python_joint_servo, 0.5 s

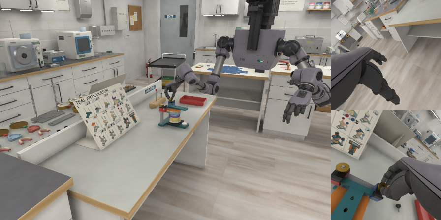R joints 25 0 95 -41 -111 68, 501 -374 169, 1 -1 -100, 6 -100 2, 12, tips 14 34 123, 22 60 124, 5 62 125, -12 42 61, -27 39 55. L joints 7 40 129 40 -89 16, 470 360 214, 1 0 -100, -98 17 -1, 96, tips 15 10 124, 26 -103 125, 5 -104 125, -11 -40 66, -27 -37 59. Torso joints 733. Base. Camera 1635 516 650, -72 -59 -37, -64 77 0
right.servo_j([0.442, -0.008, 1.655, -0.722, -1.934, 1.191])
right.gripper.move(0.012)
right.move_thumb(0.014, 0.034, 0.123)
right.move_index(0.022, 0.060, 0.124)
right.move_middle(0.005, 0.062, 0.125)
right.move_ring(-0.012, 0.042, 0.061)
right.move_little(-0.027, 0.039, 0.055)
left.servo_j([0.122, 0.705, 2.244, 0.694, -1.551, 0.276])
left.gripper.move(0.096)
left.move_thumb(0.015, 0.010, 0.124)
left.move_index(0.026, -0.103, 0.125)
left.move_middle(0.005, -0.104, 0.125)
left.move_ring(-0.011, -0.040, 0.066)
left.move_little(-0.027, -0.037, 0.059)
torso.move(0.733)
base.move(0.000, 0.000, 0.000)

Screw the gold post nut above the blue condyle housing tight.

right.servo_j([0.451, -0.008, 1.659, -0.728, -1.946, 1.165])
right.gripper.move(0.010)
right.move_thumb(0.015, 0.032, 0.124)
right.move_index(0.022, 0.063, 0.125)
right.move_middle(0.005, 0.063, 0.125)
right.move_ring(-0.012, 0.041, 0.064)
right.move_little(-0.027, 0.038, 0.057)
left.servo_j([0.123, 0.706, 2.244, 0.696, -1.551, 0.277])
left.move_middle(0.005, -0.105, 0.125)
left.move_little(-0.027, -0.038, 0.059)
